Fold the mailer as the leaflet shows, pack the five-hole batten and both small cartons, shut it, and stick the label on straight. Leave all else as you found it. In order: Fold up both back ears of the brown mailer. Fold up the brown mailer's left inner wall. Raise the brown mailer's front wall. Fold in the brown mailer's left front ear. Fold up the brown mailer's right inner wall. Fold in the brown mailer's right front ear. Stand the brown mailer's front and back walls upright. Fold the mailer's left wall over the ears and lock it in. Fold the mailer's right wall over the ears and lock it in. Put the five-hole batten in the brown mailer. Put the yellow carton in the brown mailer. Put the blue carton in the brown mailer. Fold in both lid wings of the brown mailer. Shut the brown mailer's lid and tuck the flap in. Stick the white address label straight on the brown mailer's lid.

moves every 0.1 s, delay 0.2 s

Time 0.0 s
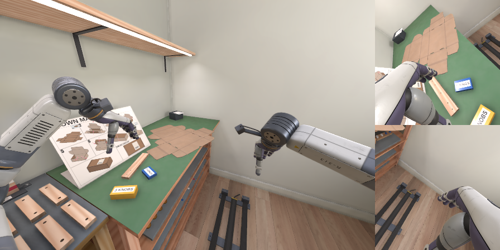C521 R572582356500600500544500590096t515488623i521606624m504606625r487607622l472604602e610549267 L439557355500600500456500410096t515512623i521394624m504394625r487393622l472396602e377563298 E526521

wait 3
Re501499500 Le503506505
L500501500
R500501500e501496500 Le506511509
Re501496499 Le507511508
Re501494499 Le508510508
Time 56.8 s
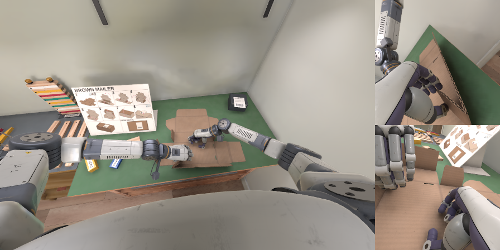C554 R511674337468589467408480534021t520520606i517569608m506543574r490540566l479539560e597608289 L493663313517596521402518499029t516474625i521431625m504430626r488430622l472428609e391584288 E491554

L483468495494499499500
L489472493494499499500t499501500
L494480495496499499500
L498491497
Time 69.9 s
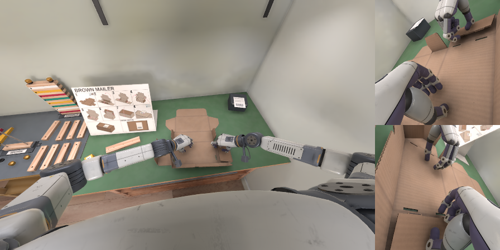C554 R546671330487599506409486538017t517524606i517569608m506543574r490540566l479539560e626585272 L498670330516598513425521437029t516475624i521431625m504430626r488430622l472428609e400607275 E491554

R514464500500502500500
R512467498500504500500
R507474494499509500500t500500499
R501483490499513500500 Lt497512501
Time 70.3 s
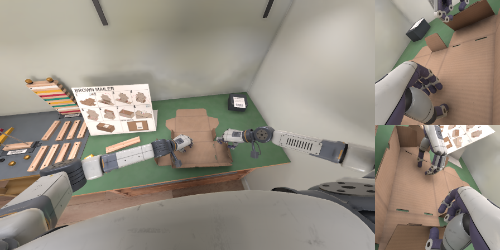C554 R552655329487599506409486540017t517524607i517569608m506543574r490540566l479539560e633571269 L498670330516598513425521437029t515475624i521431625m504430626r488430622l472428609e400606276 E491554

R497489487499516500500
R494493486500515500500
R494493487501515500500e504497487
R494496485502514500500e502503486 Lt497512501
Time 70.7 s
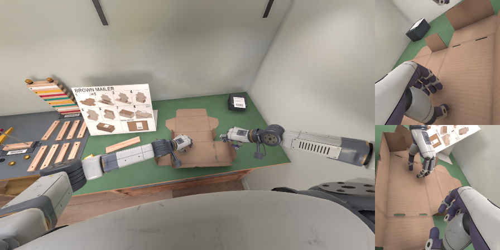C554 R553649326489599507416487552017t517524606i517569608m506543574r490540566l479539560e635565266 L498670330516598513425521437029t515475624i521431625m504430626r488430622l472428609e400606276 E491554

R495500481503514499500e502505485
R495502478505513498500e502507484
R495505473507513497500
R494507468510514497500
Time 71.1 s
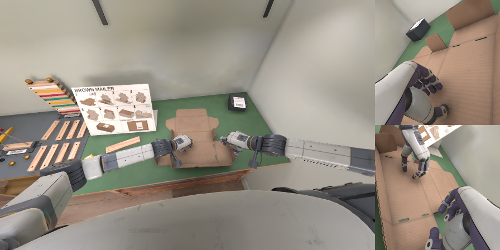C554 R551647319491599512427485567017t517524606i517569608m506543574r490540566l479539560e636565261 L498670330516598513425521438030t515475624i521431625m504430626r488430622l472428609e400606276 E491554

R493508463511515496500
R493508461512515496500
R494507466510513496500
R495505475507509497500
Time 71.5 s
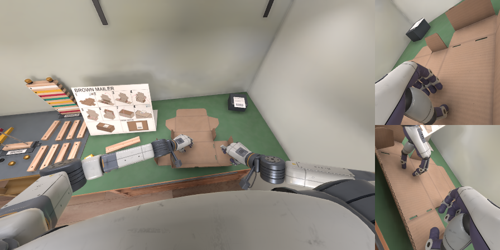C554 R549649307498597524440480577017t517524606i517569608m506543574r490540566l479539560e636572251 L498670330516598513425521437030t515476624i521431625m504430626r488430622l472428609e400606276 E491554

R497503487504505498500
hold
R500502500500501499500 Lt498511501
hold
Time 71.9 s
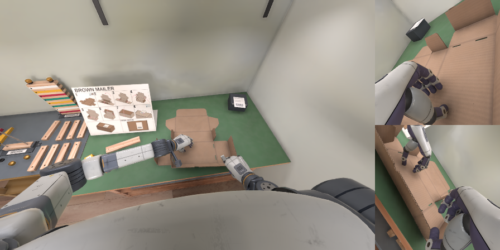C554 R547651297506594534450473583017t517524606i517569608m506543574r490540566l479539560e631583236 L498670330516598513425521438030t515476624i521431625m504430626r488430622l472428609e400606276 E491554

hold
hold
Rt500497505i499505506m500500505r500499501
Rt500487514i500516515m499506524r499499516l501498506
Rt500475517i501529516m498530544r498512541l500502528 Lt499510501
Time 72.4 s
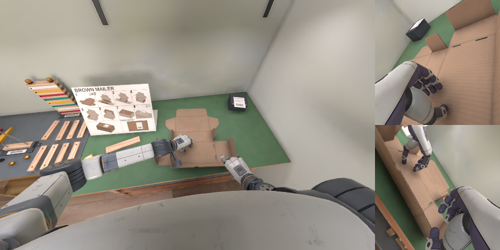C554 R547651296507594534451473583017t517524606i517569608m506543574r490540566l479539560e631584235 L498670330516598513425521438030t515476624i521431625m504430626r488430622l472428609e400606276 E491554

Rt499469511i503526509m498554542r497547552l496527546
Rt500478503i504515502m499550524r498567535l493557537
Rt498490499i503507498m500532506r500547513l493561512
Rt498496499m500515500r500524499
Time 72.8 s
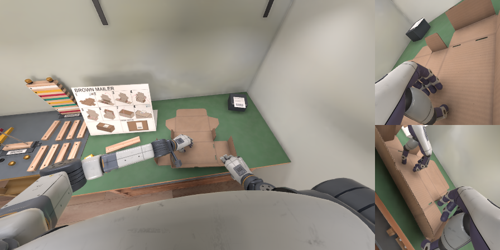C554 R547651296507594534451473583070t517499624i518599625m504571619r488554610l479542591e631584235 L498670330516598513425521437030t515476624i521431625m504430626r488430622l472428609e400606276 E491554

Ri501503499r500508499l499515494
Rl500505497 Lt499509502
hold
Rt500502501i500499500m500497500r500498500l500498501
